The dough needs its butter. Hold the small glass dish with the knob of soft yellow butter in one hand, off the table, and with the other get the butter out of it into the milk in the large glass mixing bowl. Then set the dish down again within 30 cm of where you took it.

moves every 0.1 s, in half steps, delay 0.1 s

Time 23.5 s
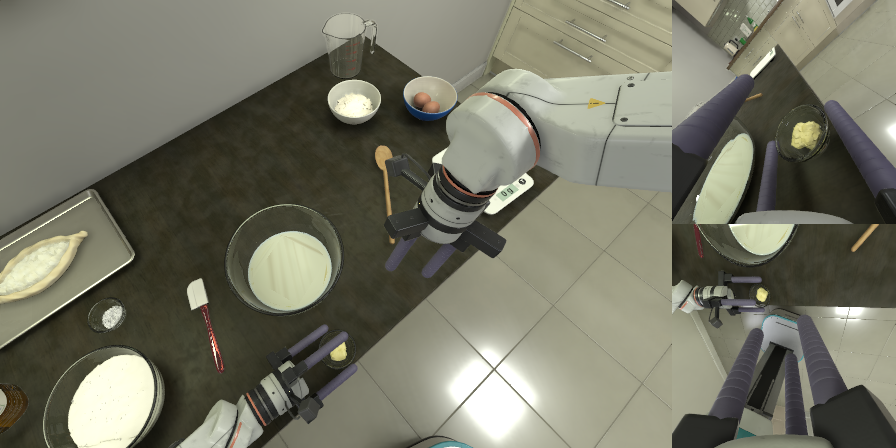C562 R522625295479597485509517598048e615528256 L498678274578517560546549426086e414596176

R494506492500494502500 L502498499500500500490
R494506492500494502500 L502498499500500502490
R492508492500494502500 L502498499500500502490
R492510490500492502500 L500496498
R492510490501492504500 L502492499
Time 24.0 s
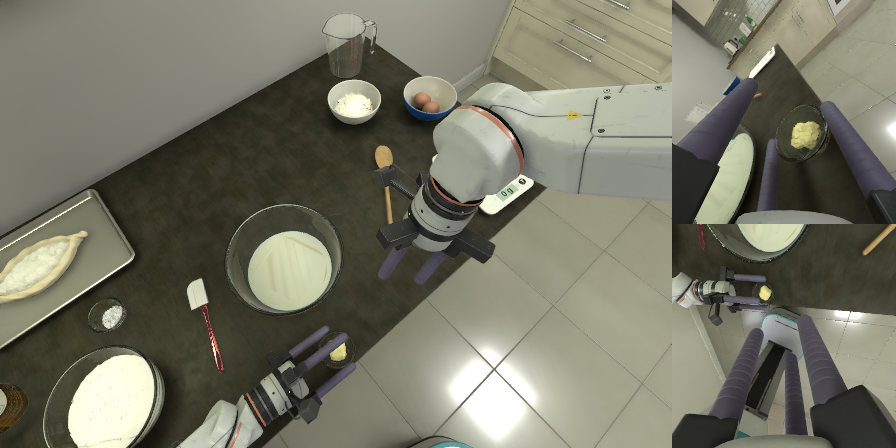C562 R520628293478596483503517598048e614530258 L498678274578518560546549426085e414596176

R492508490501492504500 L502486499
R494506490500494502500 L502470499
R494506492500496502500 L502454499
R496504493500496502500 L502448499
R499502496 L500450500
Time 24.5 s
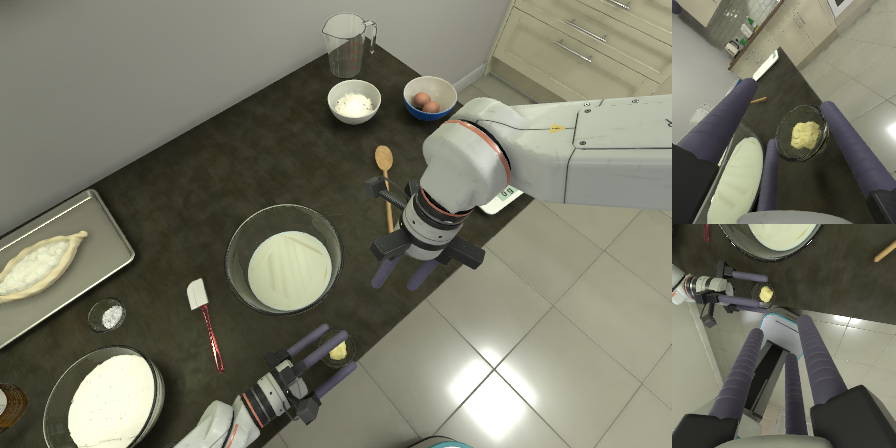C562 R517630291477596482496517598048e613532259 L498671274578518560546549426085e413592174

R500500498 L502468499
hold
hold
hold
R491510487500494502500 L506486501500494500500
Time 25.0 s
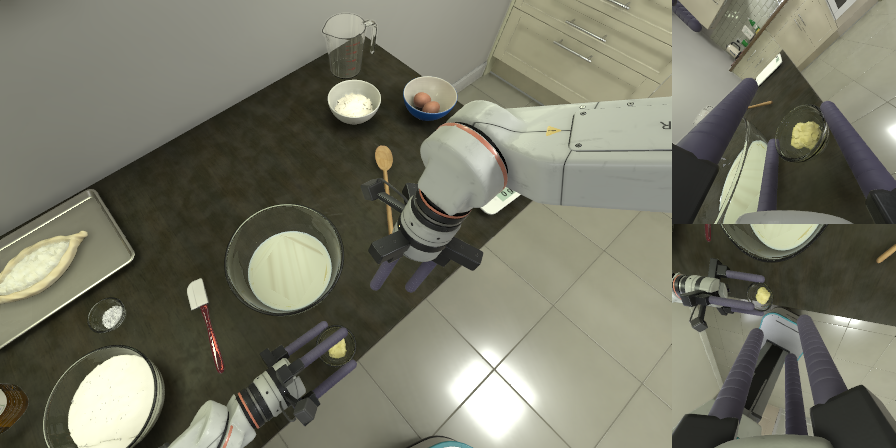C562 R517631291477596482495518598048e612532260 L497666274578518560546549426085e413589172

R477526478501488502500 L508474502500488500500
R468542470501484504500 L508474502498488501500
R463552464499482504500 L506480501498490501500
R468552470499484504500
R475546475501486506500 L502496499
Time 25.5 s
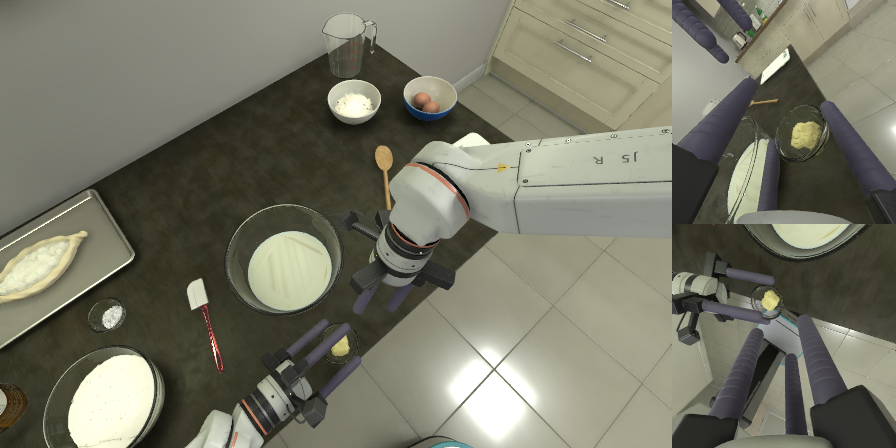C562 R508641284478595479482518597048e606537263 L499661275573519566552548429085e411589166

R484534482501490504500
R491524487 L504496499
R496512493
hold
hold
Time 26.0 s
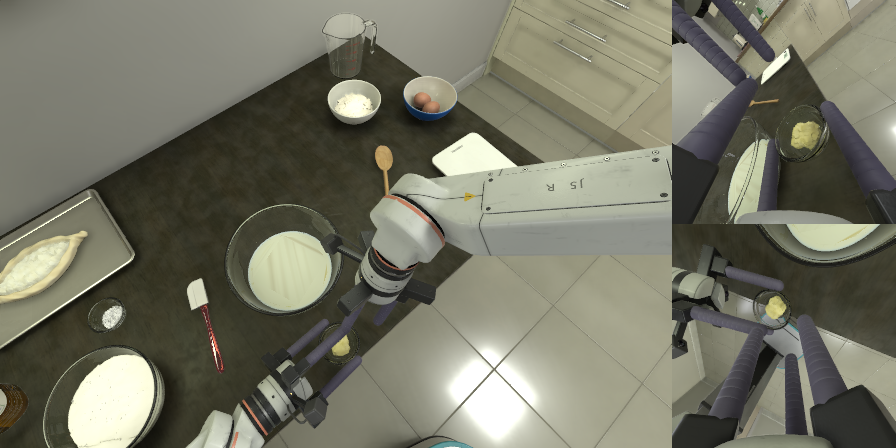C562 R504649281477595478476517596048e602542266 L499660275573519566552548429085e411589166

hold
R477528474505500495500
R454558452509500490500
R454564452508500492500e413514485
R467554465505500495500
R486536482502500500500
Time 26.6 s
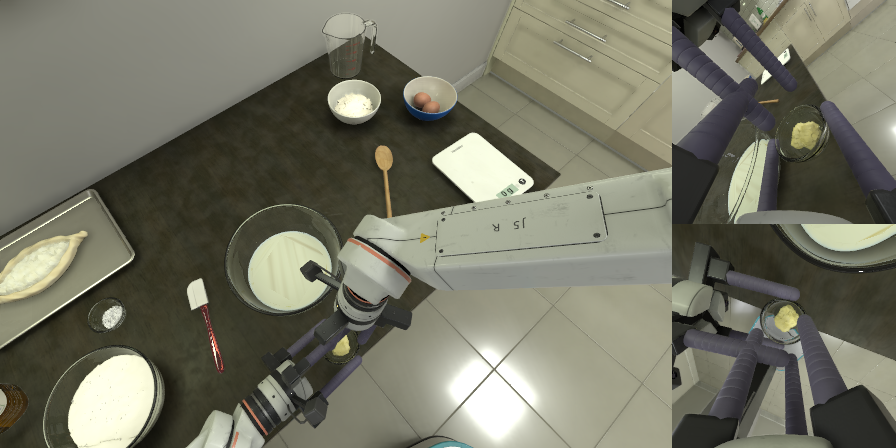C562 R497659273482597482477514596048e589543263 L499661275573519566552548429085e411589166

R499518494499500504500
R505510497497500505500
R502508499497500505500 L502498499
R500506498491500510500
R499502498486500517500
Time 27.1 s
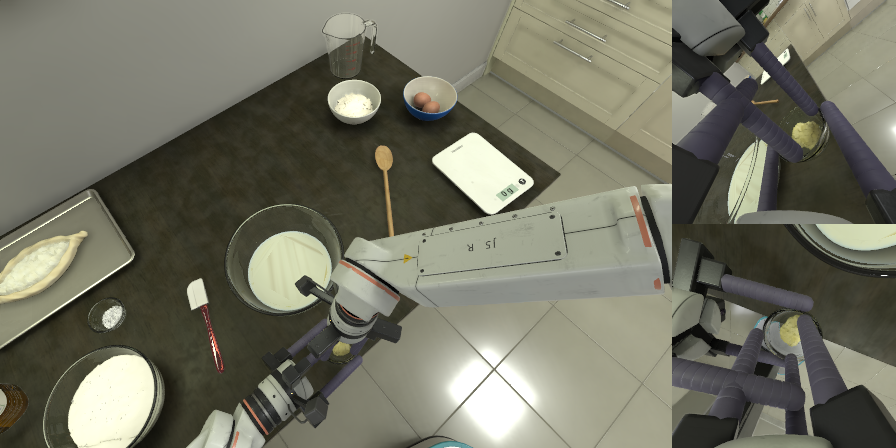C562 R495666271480596481477514596048e586547265 L499661275573519566552548429085e411589166

R502502499481500518500
R502502499481500518500
R503502497483502519500
R501502496486502517500
R501504496488500516500
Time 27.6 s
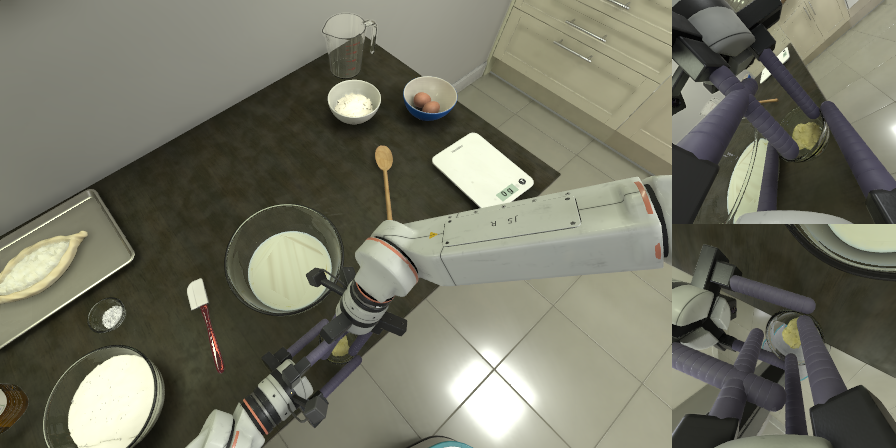C562 R494666271465588467474525593048e599558274 L499661275572520566551548429085e411589166

R501504496487500513497
R499504494487500513500
R498504493486500515495
R496502493486500515500
R498500493488500514497
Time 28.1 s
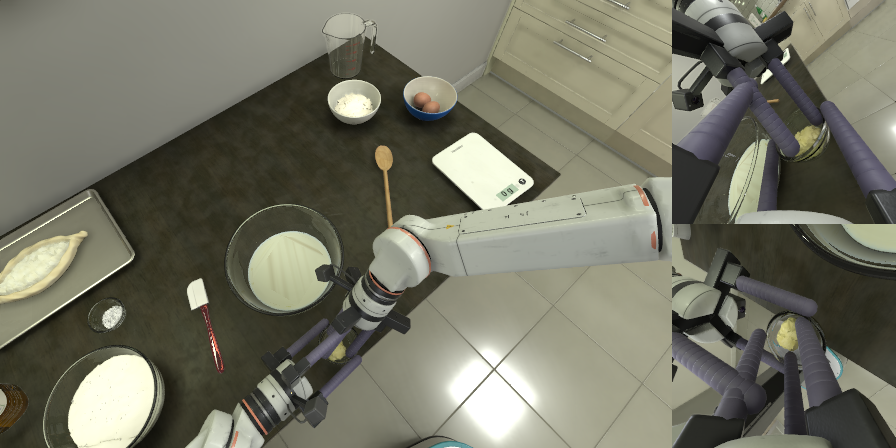C562 R493667270454578457470532590043e607569279 L499660275572519566552548429085e411589166

R496498493488500514500
R494498490489500512497e514552510
R494498490489500512500e517554508
R496498491489500512500e515548506
Re505532503
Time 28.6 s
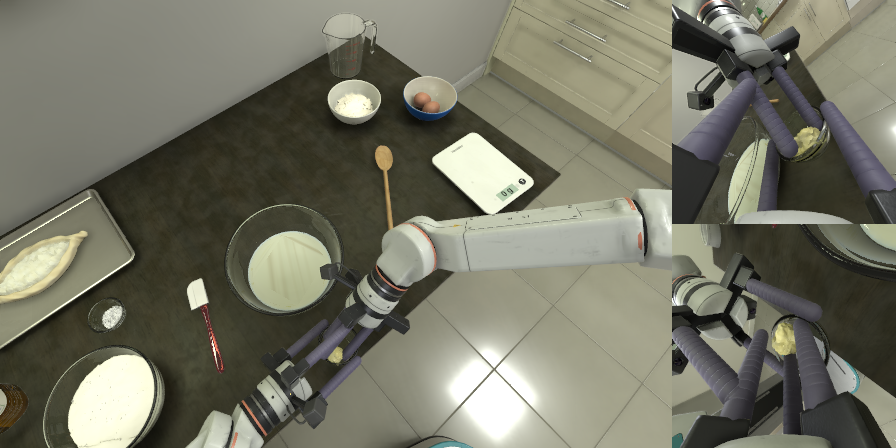C562 R491667268445566449466538586037e613582281 L499661275573519566552549429084e411589166

hold
hold
hold
R497498495497500505496
R495498497494500509490
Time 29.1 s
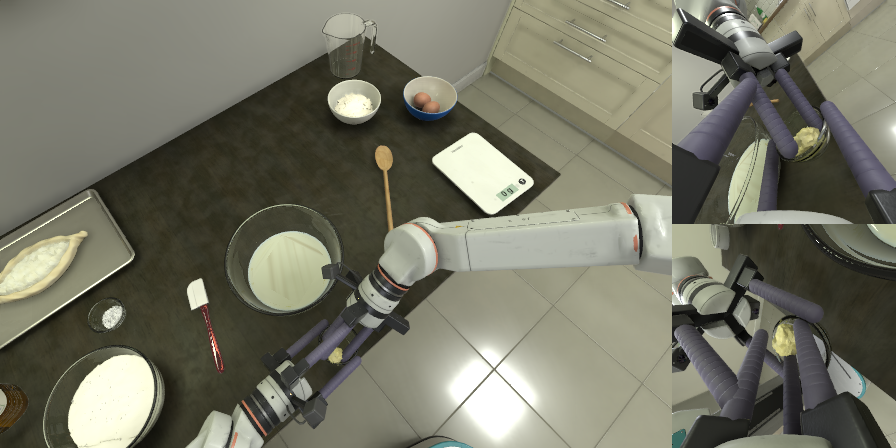C562 R491667268443563447465540585037e615585281 L499660275573519566552548429084e411589166

R497498497492500508500
R497498495492500508500
Re504526501
hold
hold
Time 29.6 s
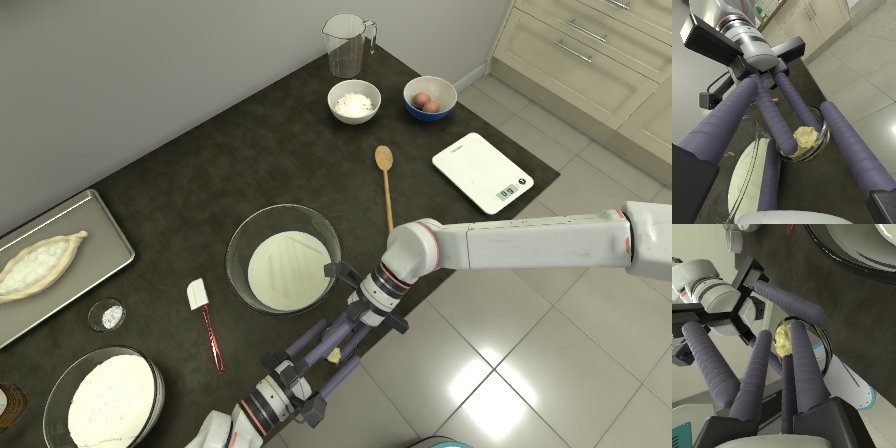C562 R490666268439556444462542582028e617592282 L498661275572519566552548429084e411589166

hold
R497498495
R497498495500500500496
R498496493
R498496493500500500490
R499494496502500499500
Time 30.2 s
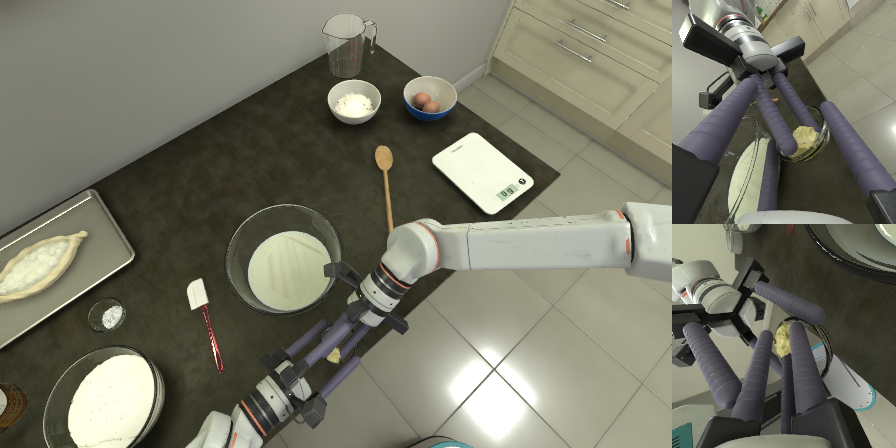C562 R490666268439556444463542583023e617592282 L498661275572519566552548429084e411589166

R499492496505498495500
R500488498505498495500
R504486501503500497500
R514482510502500499490
R523480516500500500490
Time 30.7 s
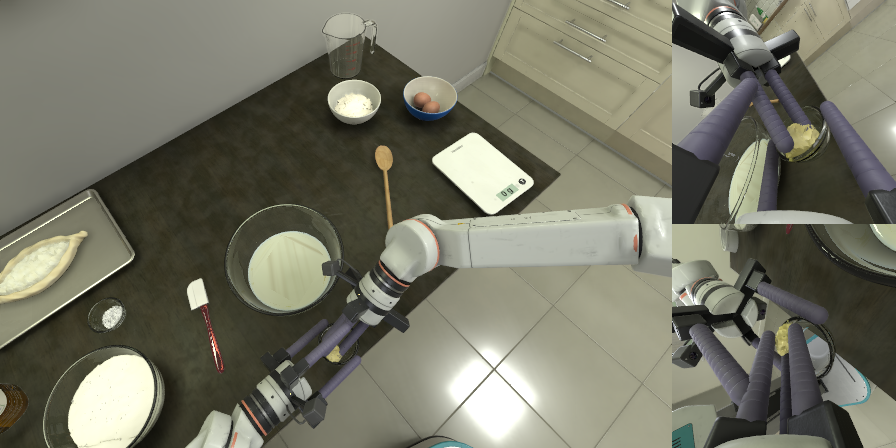C562 R491664268441560445464541584018e617588282 L499660275573519566552549429084e411589166

R520486513500500500505
hold
hold
hold
R502498499500500500497
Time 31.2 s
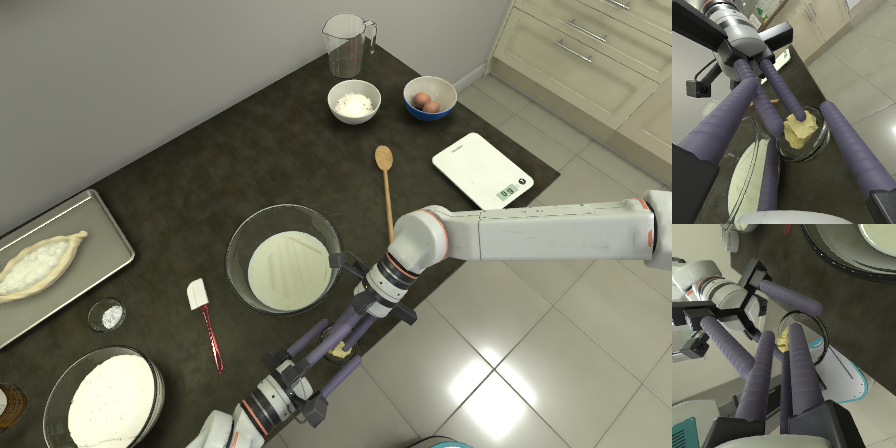C562 R494662271442560446464541584021e619586281 L499661275573519566552548429084e411589166

hold
hold
R510456511503502497527 L500478502
R517418525508504492500 L492458508500504500500
R508414543514506485500 L480444522500508500500
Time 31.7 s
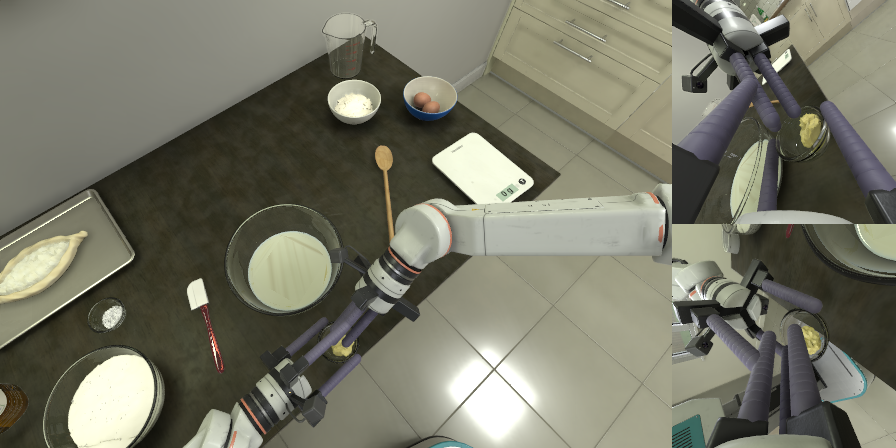C562 R495656273442562447466540585022e620584281 L498658276573519566552548429084e411588165

R493434562517506481500 L469442542502508500500
R481456580520508478500 L459454560502508500500
R473476588521508474500 L452470571500508500500
R465490586521508474500 L451482575500508498500
R460498579521508474500 L454492573502508499500
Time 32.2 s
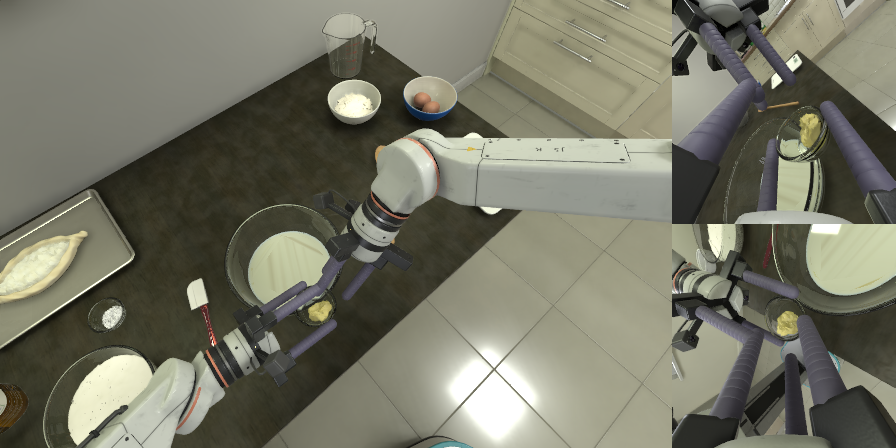C562 R491642293454580463479530593047e609565277 L487646291578518560546549425084e415576174

R454506565520508476500 L457498568502508500500
R447510549518508478500 L463500561500506500500
R446512526515506481500 L474502547
R451512507514504485500 L484502533502502500500
R472508497 L492500517
